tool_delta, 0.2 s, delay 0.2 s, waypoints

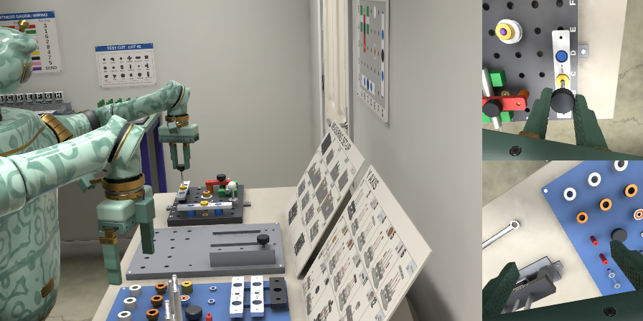R -211 432 946, 0 100 0, 30 0 95, 110. L -208 489 1741, 0 100 0, -96 0 29, 26. Base. Camera 599, -2 27 96, 100 6 0

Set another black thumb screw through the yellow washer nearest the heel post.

R500499500 L500500503500500500474
